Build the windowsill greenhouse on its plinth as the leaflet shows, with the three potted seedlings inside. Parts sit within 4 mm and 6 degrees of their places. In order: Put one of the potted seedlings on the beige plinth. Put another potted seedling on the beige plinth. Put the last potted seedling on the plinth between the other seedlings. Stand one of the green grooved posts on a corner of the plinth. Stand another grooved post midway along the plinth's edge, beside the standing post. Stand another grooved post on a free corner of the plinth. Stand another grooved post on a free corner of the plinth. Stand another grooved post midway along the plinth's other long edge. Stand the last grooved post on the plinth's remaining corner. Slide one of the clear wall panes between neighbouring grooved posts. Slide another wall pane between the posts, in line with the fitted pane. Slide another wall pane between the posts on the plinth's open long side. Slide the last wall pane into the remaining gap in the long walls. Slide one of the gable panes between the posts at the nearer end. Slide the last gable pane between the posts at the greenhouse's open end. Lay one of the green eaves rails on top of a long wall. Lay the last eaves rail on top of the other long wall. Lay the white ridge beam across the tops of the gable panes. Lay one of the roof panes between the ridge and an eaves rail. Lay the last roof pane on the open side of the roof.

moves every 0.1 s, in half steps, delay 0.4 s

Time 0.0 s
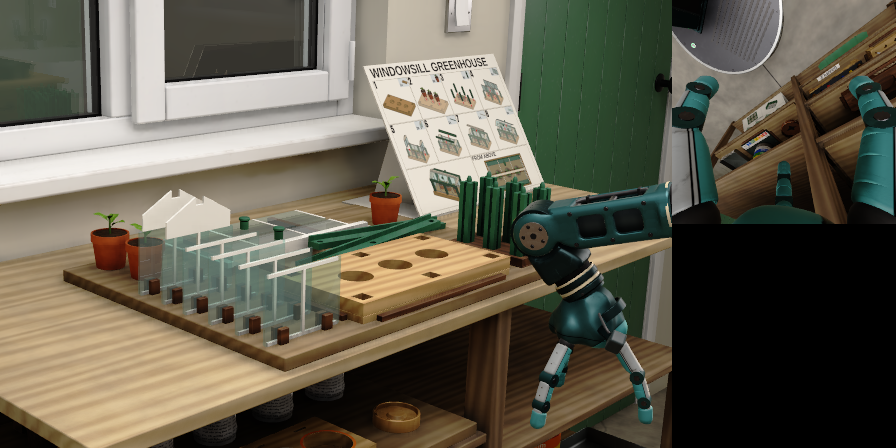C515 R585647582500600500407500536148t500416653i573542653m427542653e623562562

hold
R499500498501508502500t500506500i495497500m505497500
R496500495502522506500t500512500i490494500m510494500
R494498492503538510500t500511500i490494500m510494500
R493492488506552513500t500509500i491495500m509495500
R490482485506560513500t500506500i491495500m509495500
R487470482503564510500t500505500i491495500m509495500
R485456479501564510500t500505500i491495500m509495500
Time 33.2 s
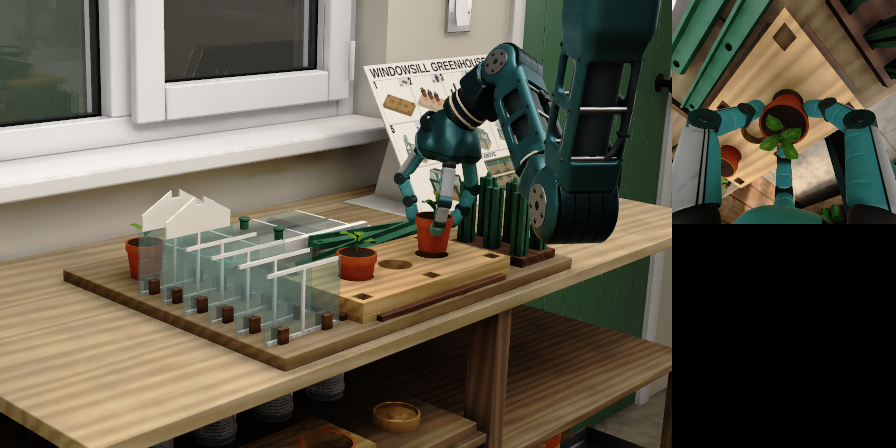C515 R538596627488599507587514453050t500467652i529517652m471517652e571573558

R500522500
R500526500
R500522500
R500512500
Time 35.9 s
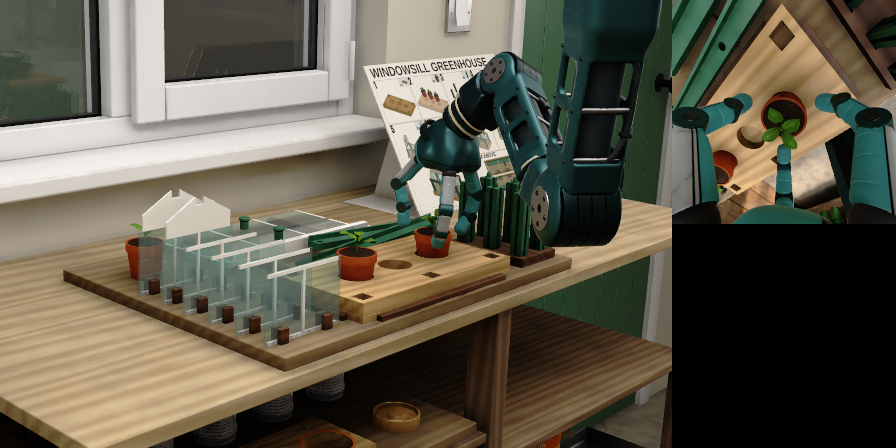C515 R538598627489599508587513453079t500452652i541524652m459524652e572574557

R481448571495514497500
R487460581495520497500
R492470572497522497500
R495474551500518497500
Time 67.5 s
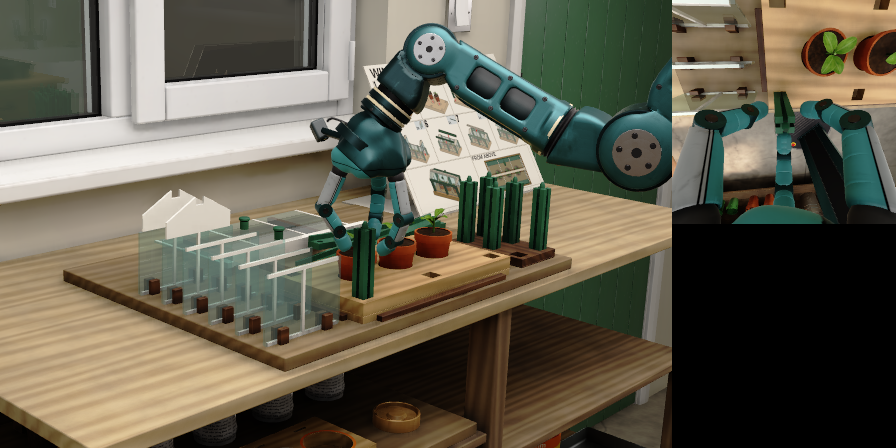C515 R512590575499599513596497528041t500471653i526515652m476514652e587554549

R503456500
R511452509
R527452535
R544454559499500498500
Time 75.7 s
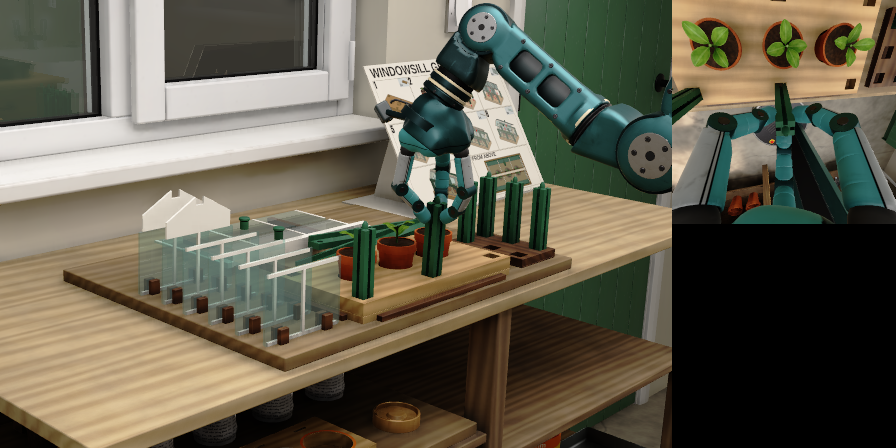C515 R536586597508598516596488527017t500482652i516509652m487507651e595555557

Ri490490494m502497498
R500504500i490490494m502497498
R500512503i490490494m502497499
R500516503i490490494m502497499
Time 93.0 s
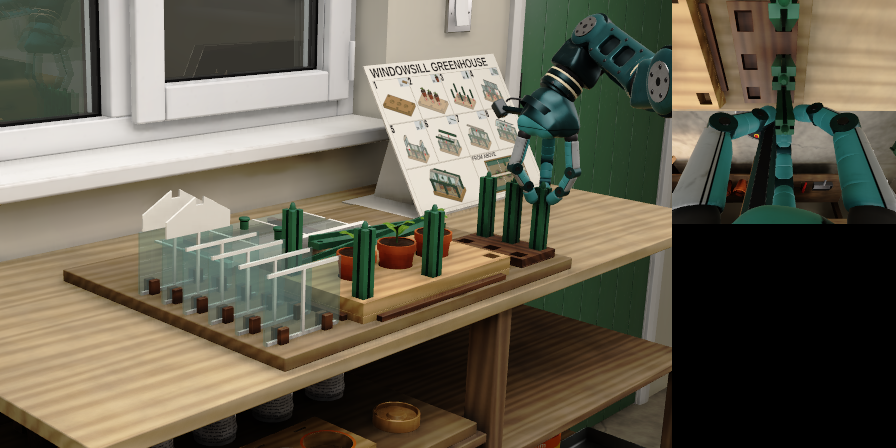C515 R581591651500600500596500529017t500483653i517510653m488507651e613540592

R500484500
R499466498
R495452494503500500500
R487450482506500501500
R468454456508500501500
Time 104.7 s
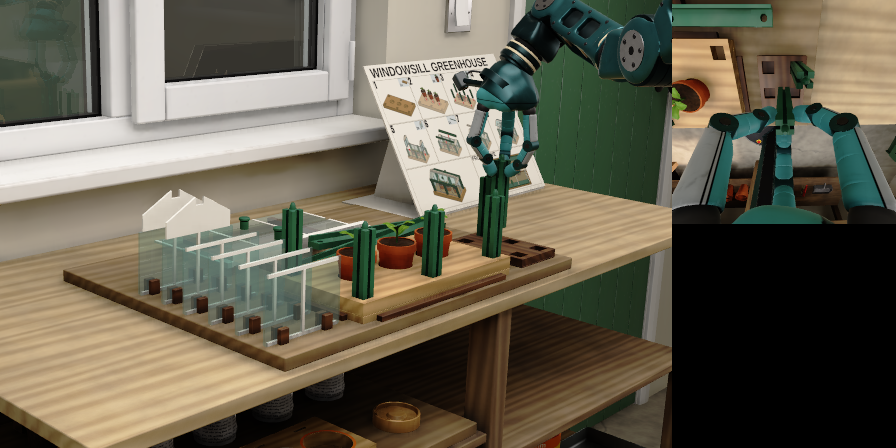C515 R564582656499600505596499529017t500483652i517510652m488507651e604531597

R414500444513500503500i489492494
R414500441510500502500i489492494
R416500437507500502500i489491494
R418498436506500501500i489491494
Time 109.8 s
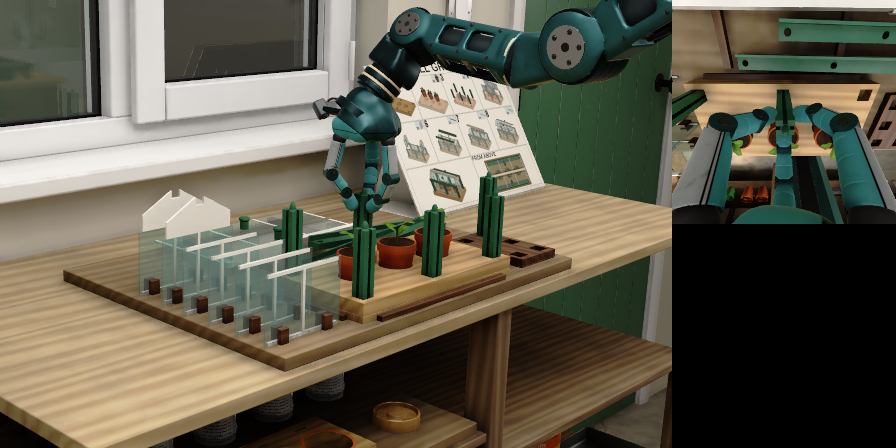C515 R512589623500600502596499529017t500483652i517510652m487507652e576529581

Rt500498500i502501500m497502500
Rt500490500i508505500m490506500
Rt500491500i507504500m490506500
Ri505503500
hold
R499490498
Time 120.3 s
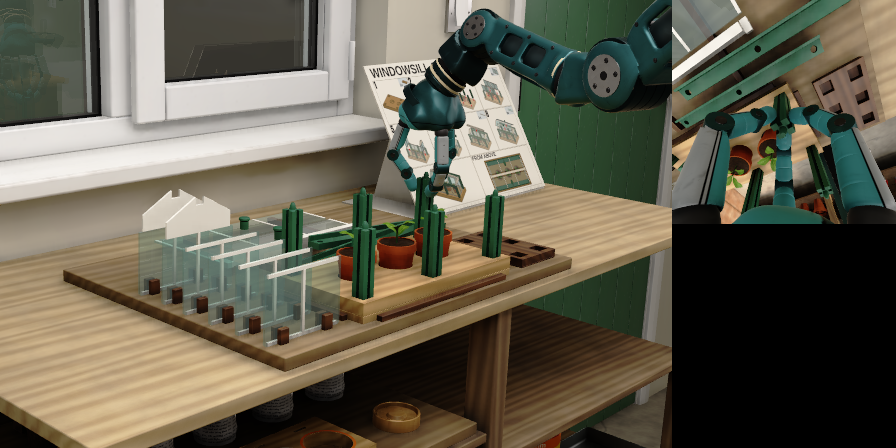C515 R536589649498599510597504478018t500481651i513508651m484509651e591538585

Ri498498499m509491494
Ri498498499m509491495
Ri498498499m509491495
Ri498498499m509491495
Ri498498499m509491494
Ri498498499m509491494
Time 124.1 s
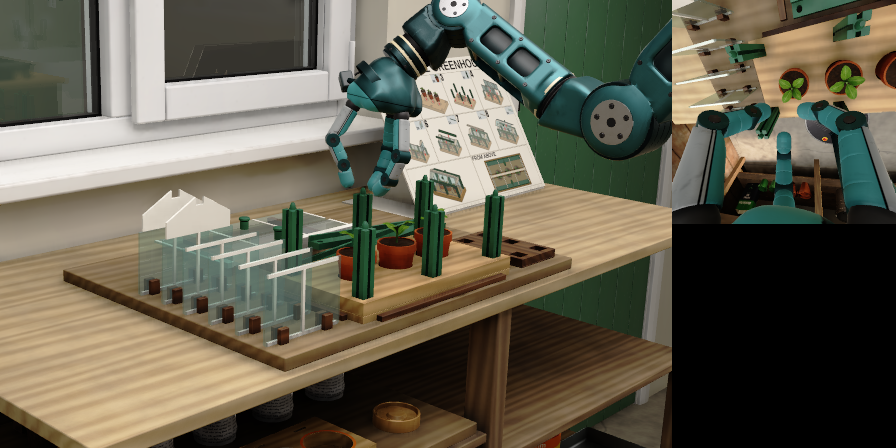C515 R511576593482598489598519510035t500474652i522513653m478513652e587548564

R459538422494488508500
R469540445497492505500
R480536467497494503500
R491522486
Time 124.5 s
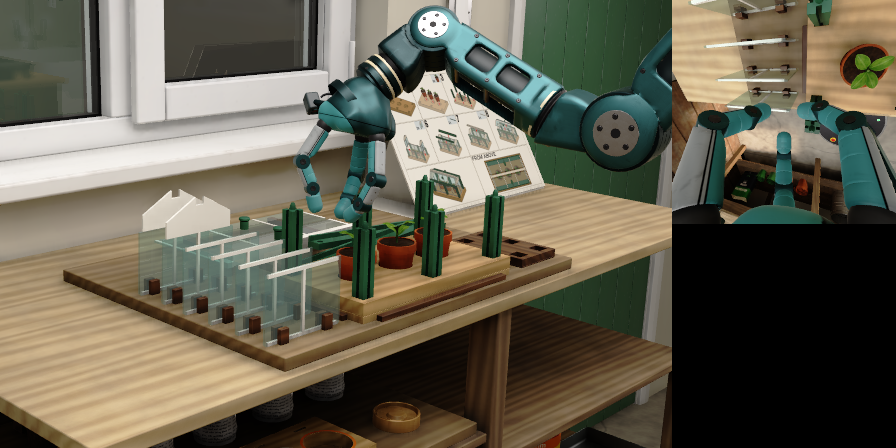C515 R501581572479596480595525520035t500474652i522513653m478513652e585550557

hold
R500500500500500503500
hold
hold
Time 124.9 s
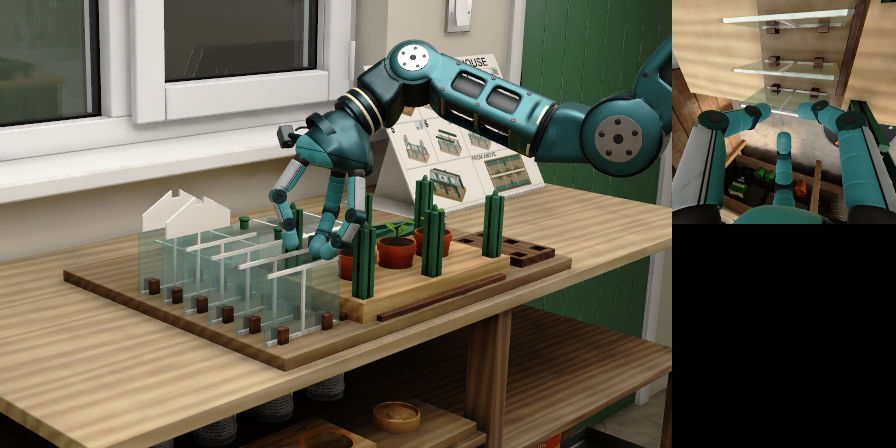C515 R495589561478594475593528525035t500474652i522513653m478513652e583551552

hold
hold
R495520497
R489536491499500498500
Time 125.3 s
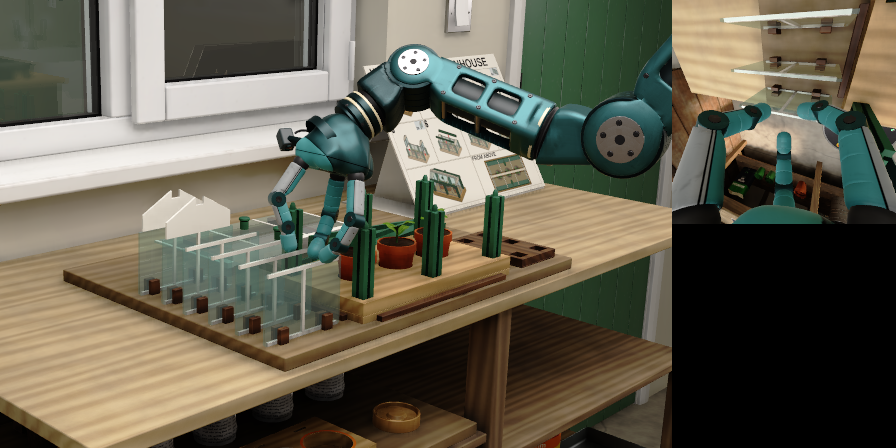C515 R495589561476594475592530525035t500474652i522513653m478513652e584551552

R488538489
R491528492
R496516495
hold
hold
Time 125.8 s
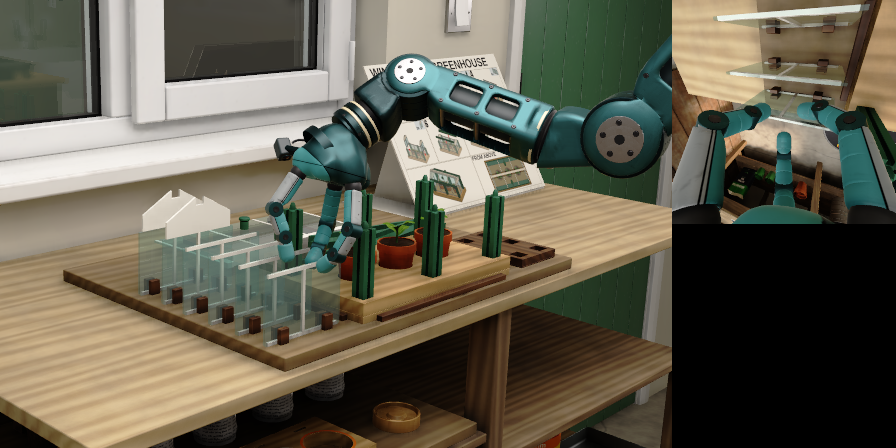C515 R494593560477594475592529525035t500474652i522513653m478513652e583551552

hold
hold
hold
hold
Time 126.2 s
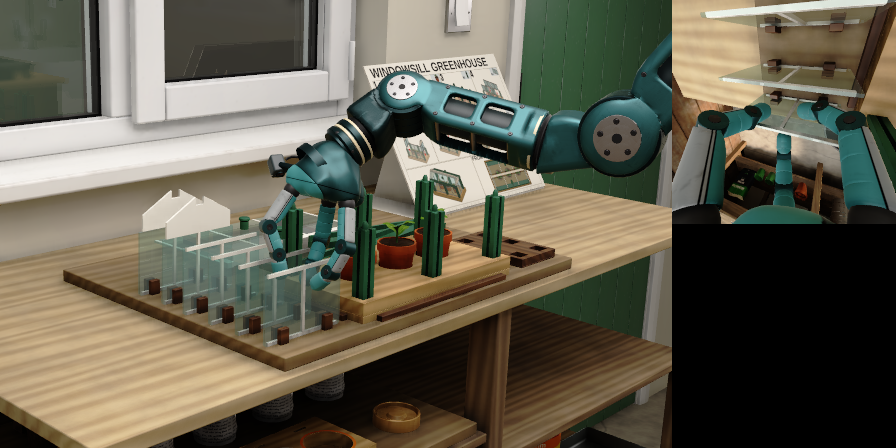C515 R492597559477594475592529525035t500474652i522513653m478513652e583550552

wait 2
Rt500504500i495497500m504498500
hold
Rt500504500m504498500
Rt500504500i495497500m504498500
Rt500504500i495497500m504498500
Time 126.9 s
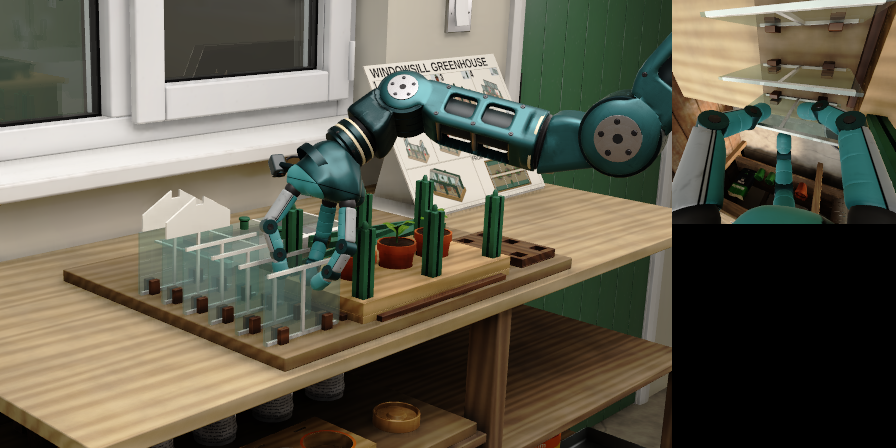C515 R492597559477594475592529524034t500475652i522513653m478513652e583550552

Rt500504500i495497500m504498500
Rt500504500i495497499m504498500
Rt500504500i495497500m504498500
Rt500504500i495497500m504498500
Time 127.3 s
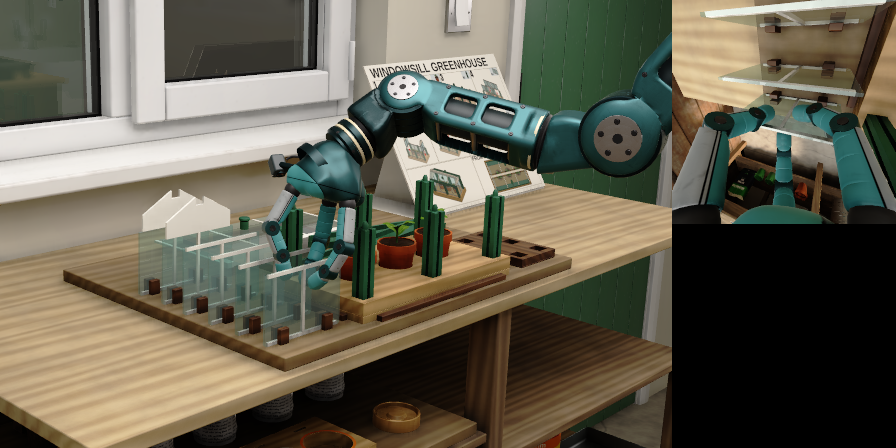C515 R492597559477594475592529524022t500481652i516509653m483510652e583550552

Rt500504500i496498500m504497500
Rt500504500i495497500m504497500
Rt500504501i495497500m505497500
Rt500504500m500500499
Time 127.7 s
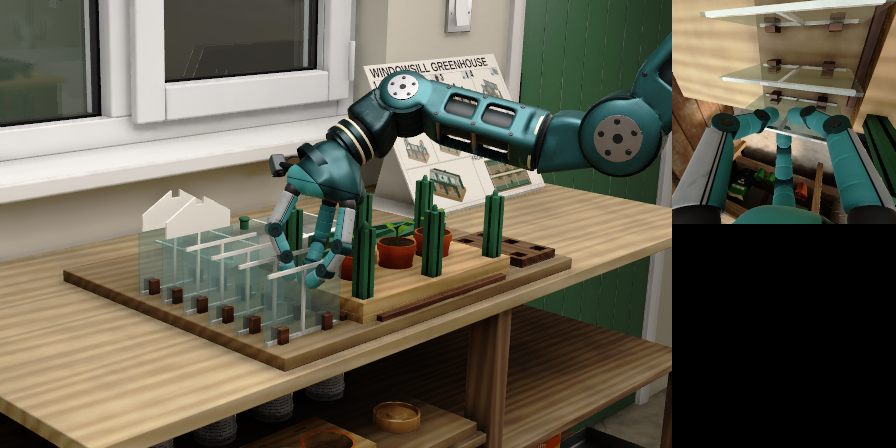C515 R492597559477594475592529524011t500485652i510506653m487507653e583550552

Rt500505500m500500499
Rm503498498
Rt500508496i487493492m514492494
Rt500515491i478487484m523487486
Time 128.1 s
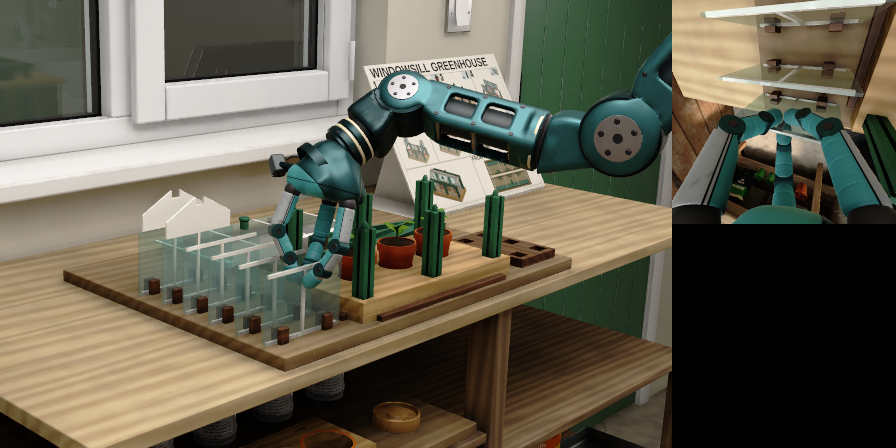C515 R492597559477594475592529524004t500489653i508504654m489506654e583550552

Rt500520486i471483476m529483479
hold
Rt500519487
hold
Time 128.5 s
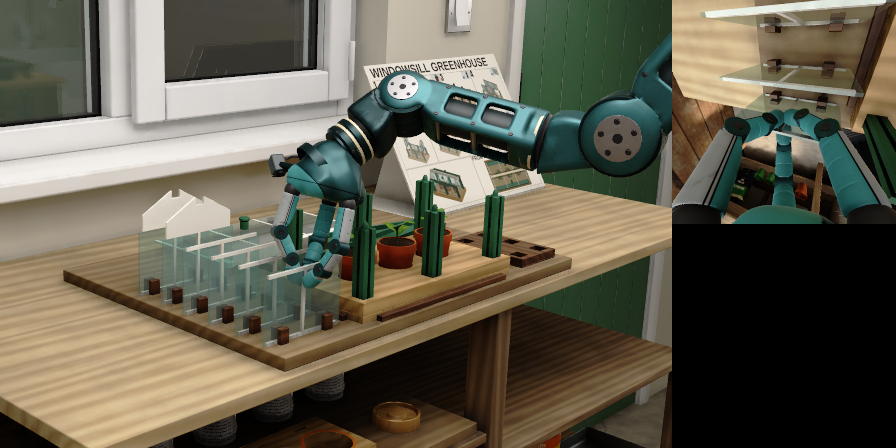C515 R492597559477594475592529524001t500492653i506504654m490506653e583550552

hold
R500484500
R498466501
R501454504501500502500
R505448512501498504500
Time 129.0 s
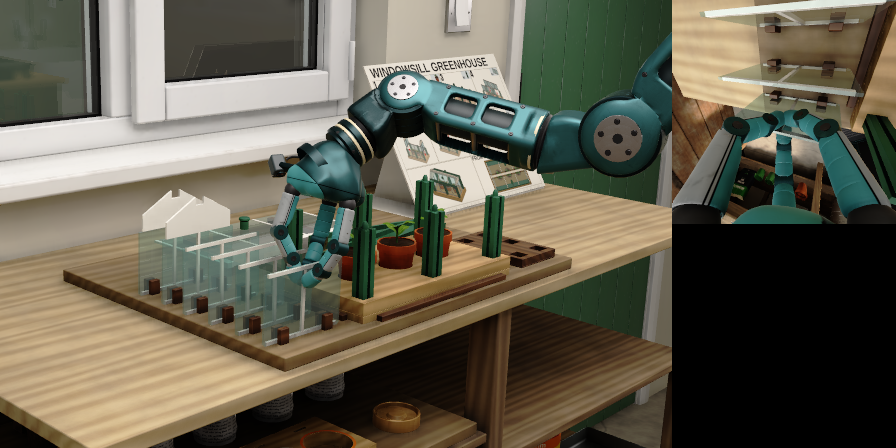C515 R492597559477594475592529524000t500494651i505503653m491505653e583550552

R510438528
R518430547501498504500
R530432561501496504500
R538438567500496503500
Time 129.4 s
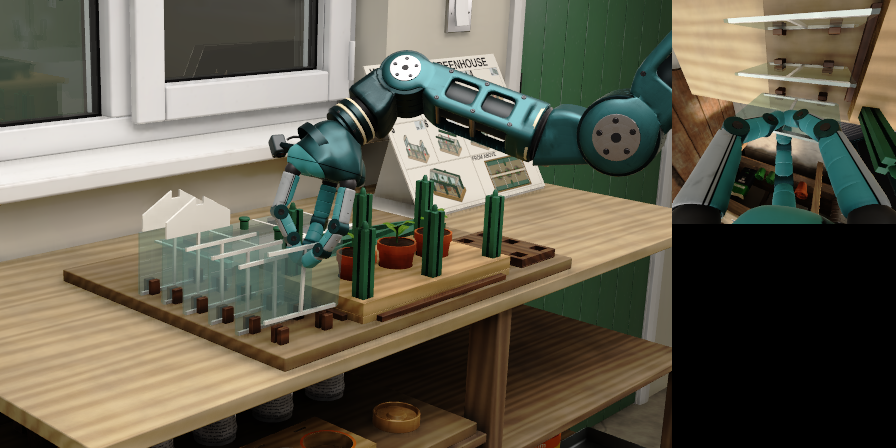C515 R493588560476594475592530525000t500494651i505503653m491505653e582550552

R548444570500498503500
R556450568
R562456565500498500500
R567460564
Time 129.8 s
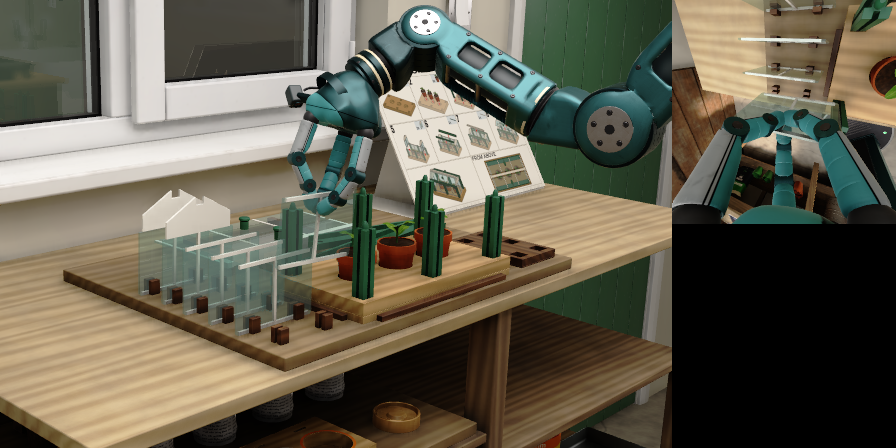C515 R498574572473593475590533527000t500494651i505503653m491505653e583548559

R571466563
R574472561500502497500
R576476559
R578480560499502496500
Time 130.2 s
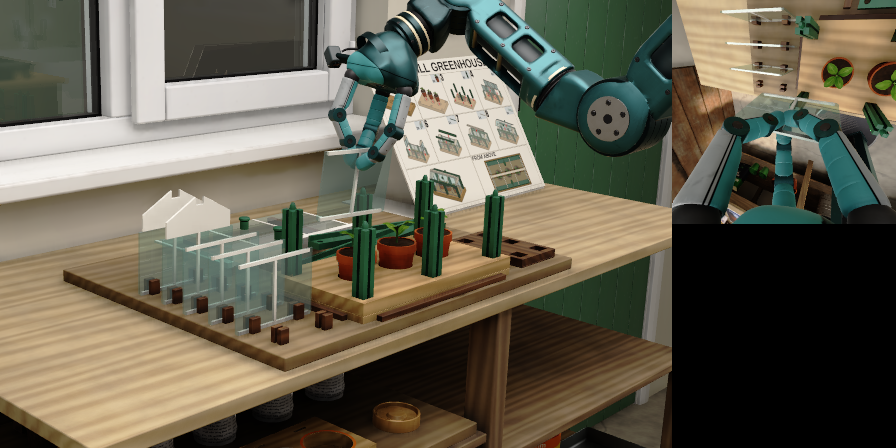C515 R510565585472593475590534528000t500494651i505503653m491505653e586547565

R578488560499502496500
R578498560499502496500
R573512559499502496500
R562524552499502496500
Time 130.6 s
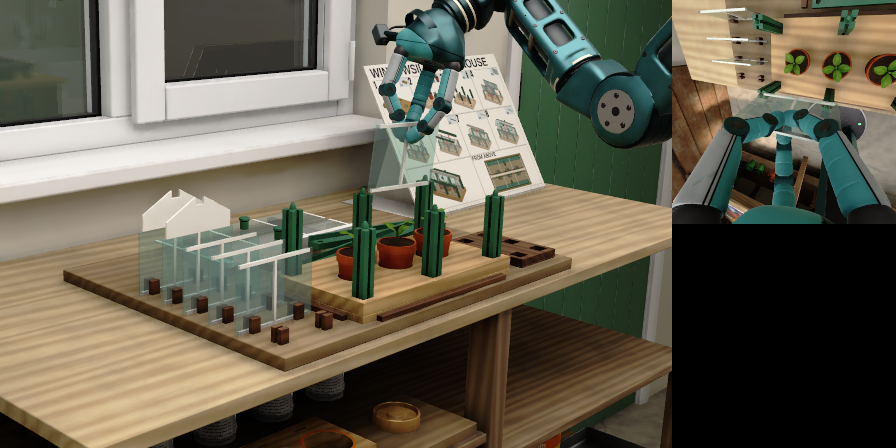C515 R526559598473593476590533527000t500494651i505503653m491505653e592546573

R539536535
R520538517500500497500
R507524505
hold
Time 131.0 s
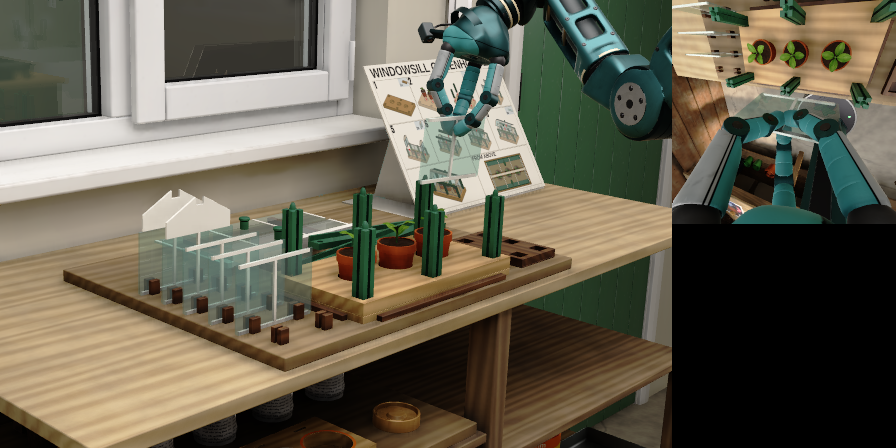C515 R544560613475594475592531525000t500494651i505503653m491505653e601545581

hold
hold
R501500502501498494500
R501502502499498490500
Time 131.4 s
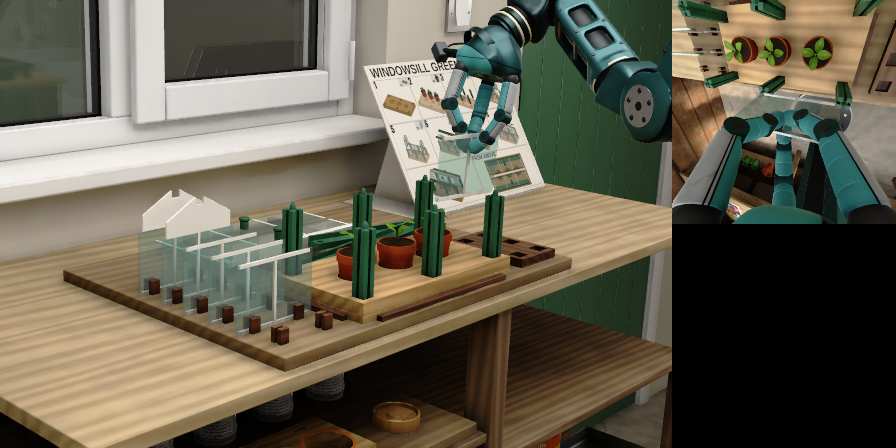C515 R547566615476594475592530525000t500494651i505503653m491505653e603546581

R498506501
R499510498
R500510497
R502506499
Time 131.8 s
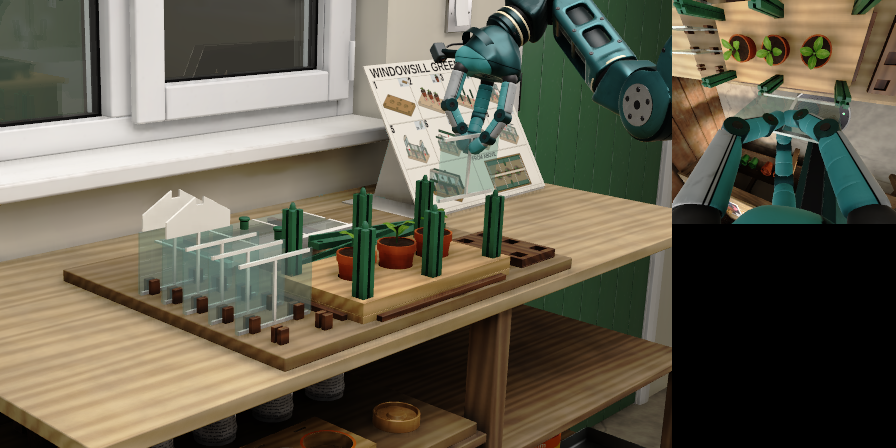C515 R547566615480595475593526526000t500494651i505503653m491505653e602545581

R501506502
R500506500
R500506500
R498506501
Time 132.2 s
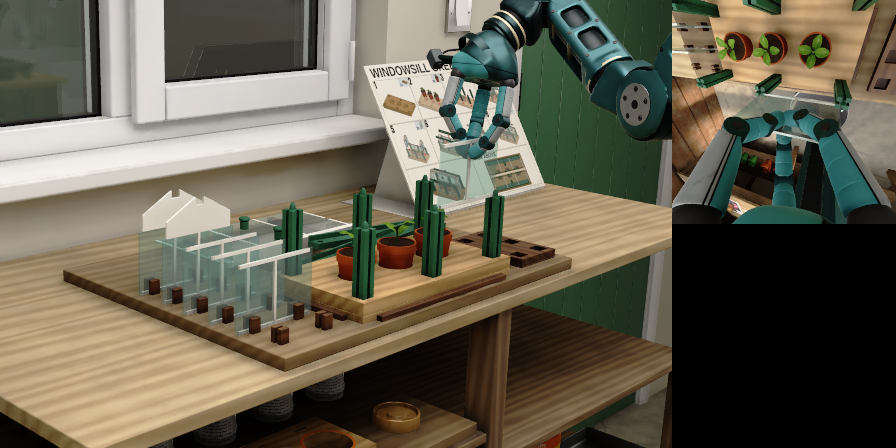C515 R547568615481595475593526526000t500494651i505503653m491505653e602546581

R500504500
hold
hold
R500500500
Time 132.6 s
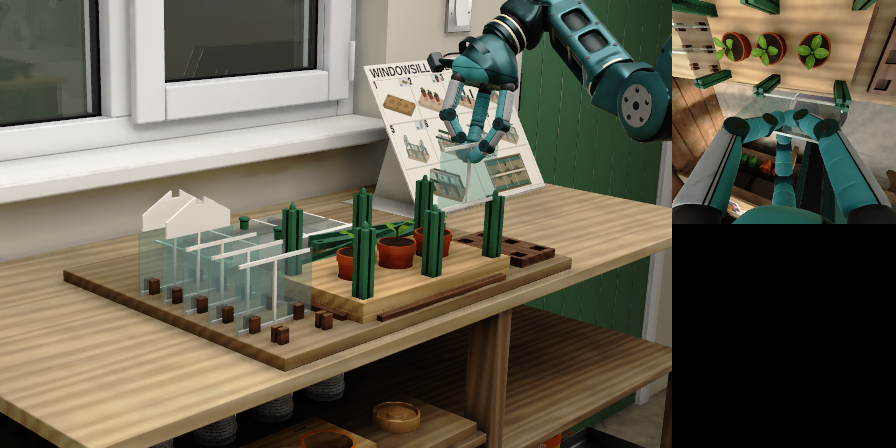C515 R547569615481595475593526526000t500494651i505503653m491505653e602546581

R500504500
R500522500
R500542500
R500554500
R500558500
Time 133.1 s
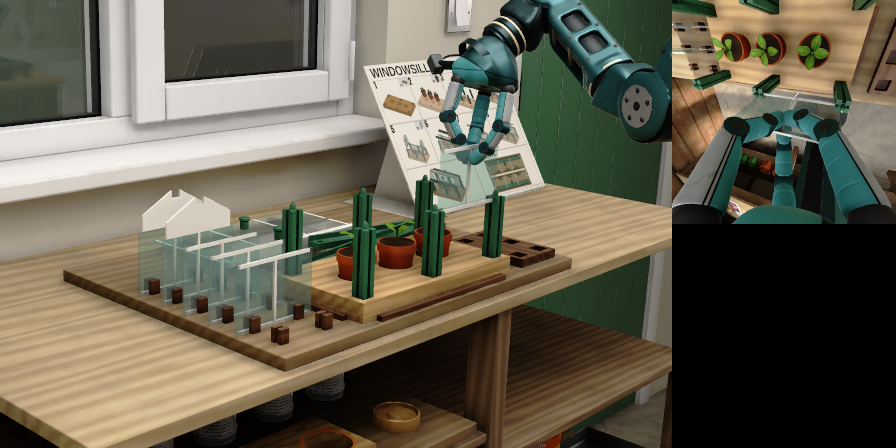C515 R547570615481595475593526526000t500494651i505503653m491505653e602546580

R502558499
R502556499
R500542500
R500526500
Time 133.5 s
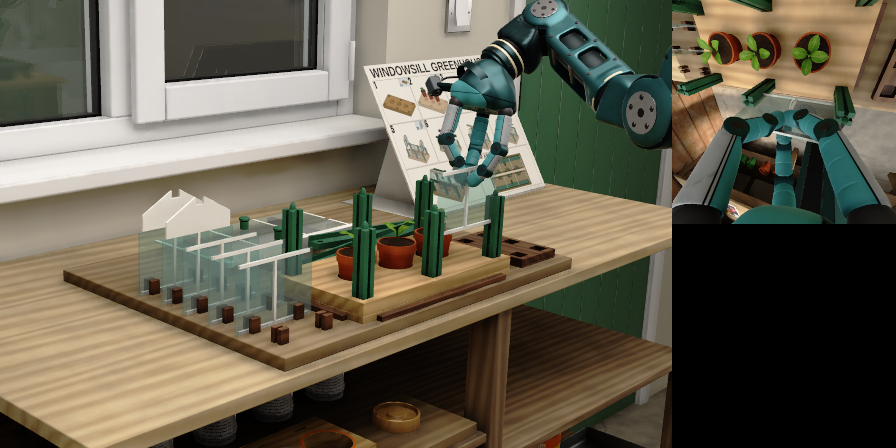C515 R547579615481595474593526526000t500494651i505503653m491505653e603548579

R500512500
hold
hold
Rt500519488i473484477
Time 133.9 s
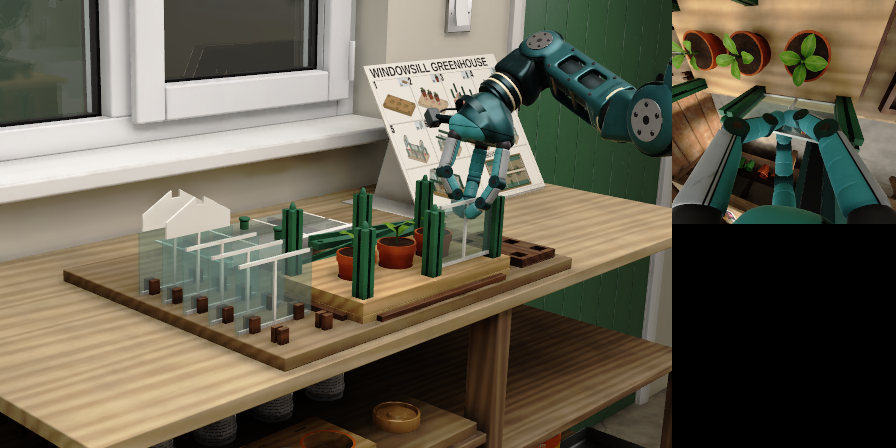C515 R547589615481595475593526526000t500494651i505503653m491505653e604550576

R500502500t500511492i481489485m519489486
Rt500496498i499500495m503498495
Rt500486501i512507499m491505499
Rt500485502i515508500m490506500
Rt500487502i516509501m489506501
Rt500495500i508505501m494503501
Rt500499500i502501501m498501501
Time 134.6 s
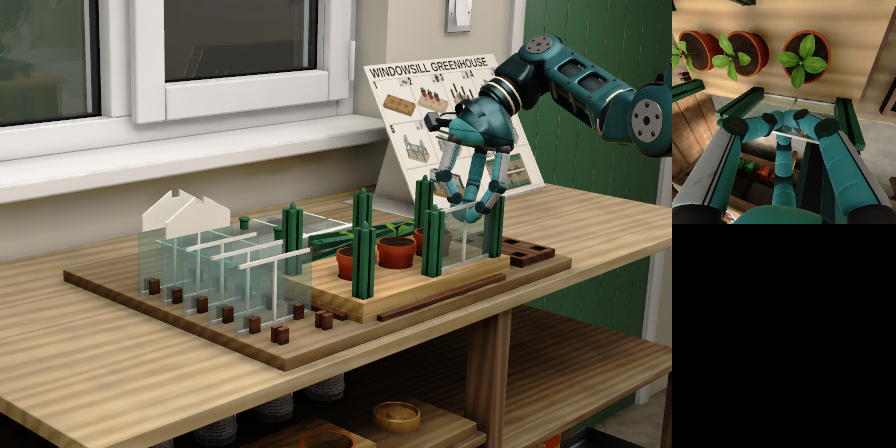C515 R547590615481595475593526526002t500491650i506504651m490506651e604550576

R500496500
R503484503m501499500
R505468506
R502456506502500499500
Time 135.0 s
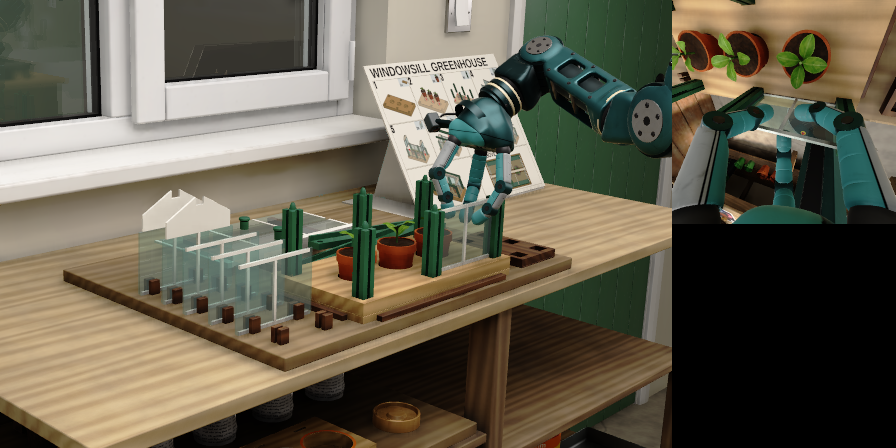C515 R547590615481595475593526526030t500477652i521512652m480512652e604550576

R492450499
R462452477505500496500
R432460453506500495500
R416474437508500494500
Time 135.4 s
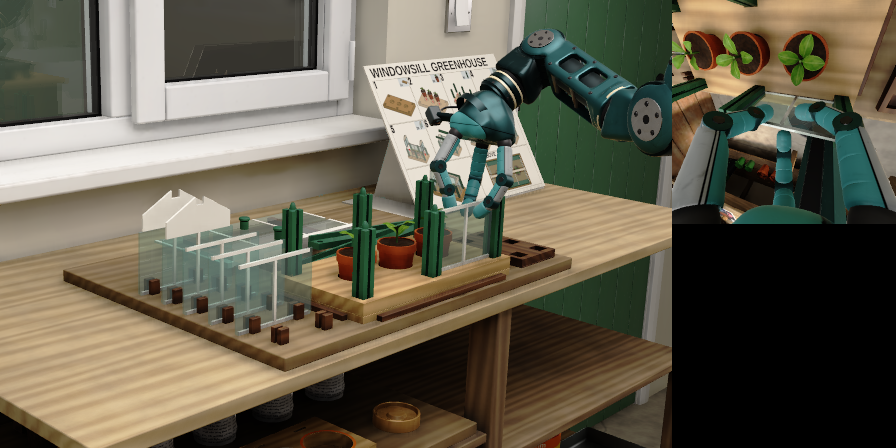C515 R548587616481595475593526526029t500477652i520512653m480511652e604549577

R414484434509500492500
R414492434509500492500
R414496434509500492500
R414500434509500492500
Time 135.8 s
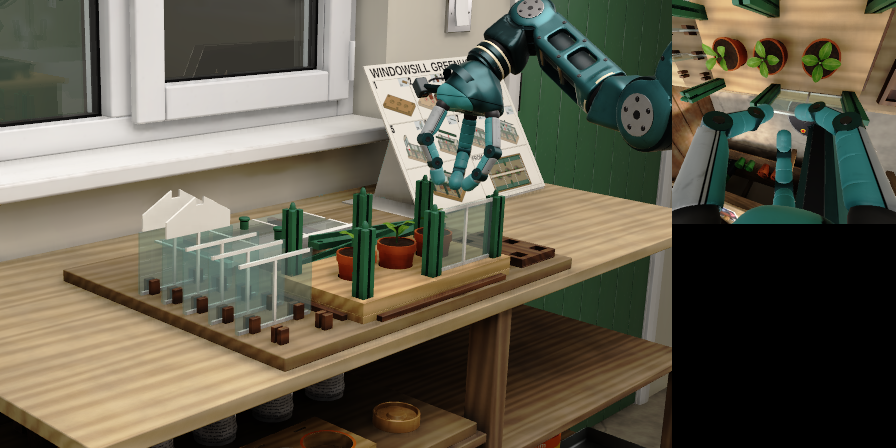C515 R540577611483596478594523526029t500478652i520511653m480511652e599548576

R415502433510500494500
R415506433510500494500
R414508434510500494500
R415514433509502495500
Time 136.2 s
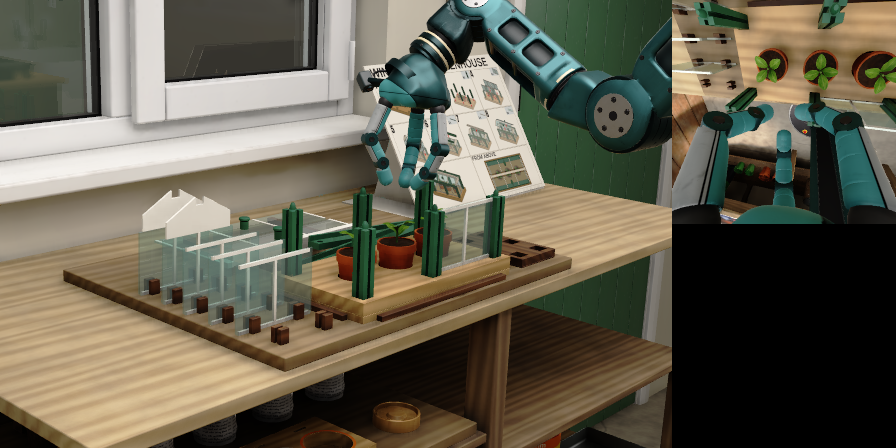C515 R521575597489598485595515528029t500478652i520511653m480511652e588547569

R416520434509502495500
R422530440509500495500
R431538448507500496500
R454544463506500498500
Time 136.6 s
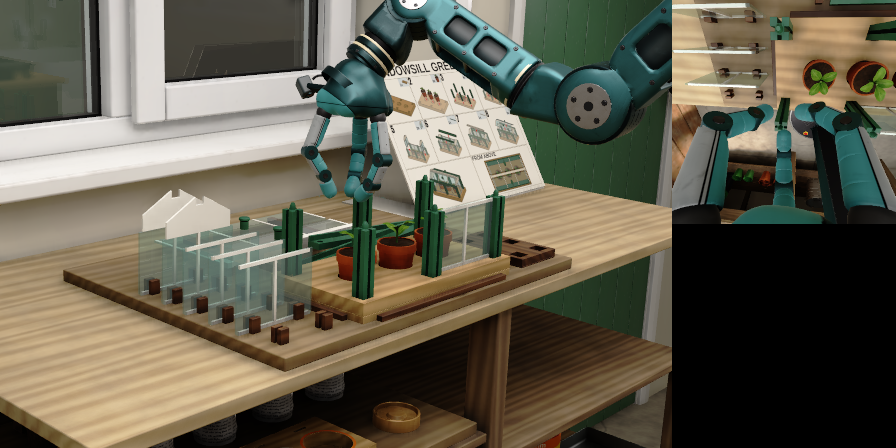C515 R503576583495600492596507529029t500478652i520511653m480511652e576543561

R477542482
R493526495
R500508500500500500500
hold
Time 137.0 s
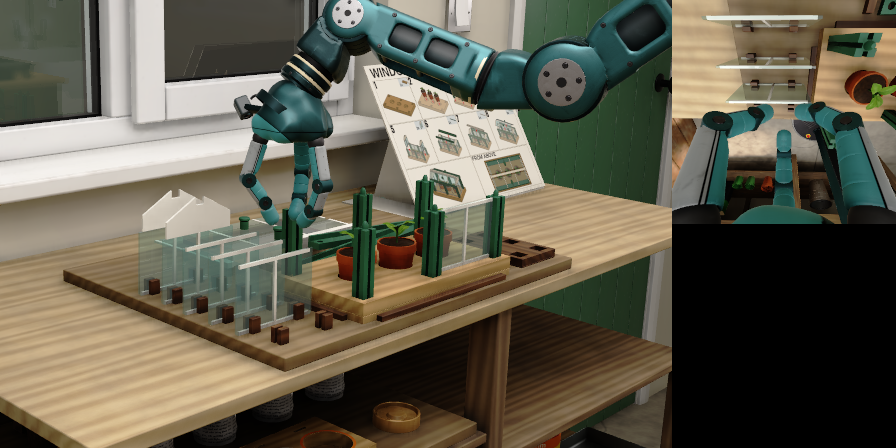C515 R486583570500600498596501528029t500478652i520511653m480511652e565535554

hold
R498520501
R500538503
R501540502499500498500
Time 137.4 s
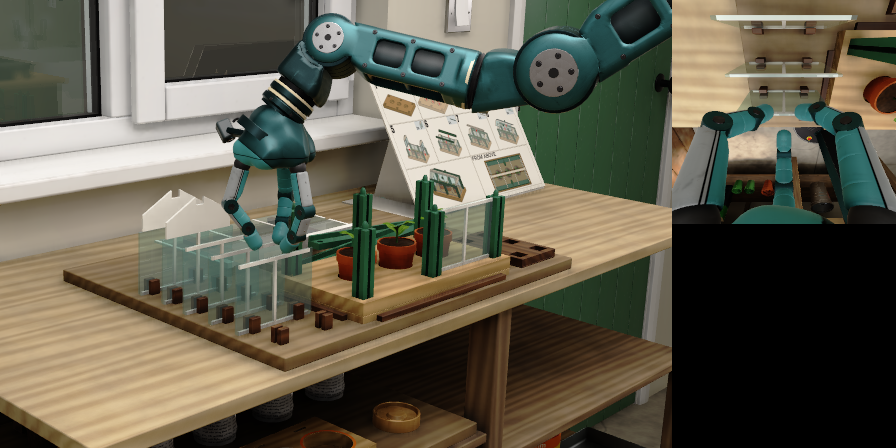C515 R483588567501600500596499528029t500478652i520511653m480511652e563533553

R500530500
R500516500
hold
hold
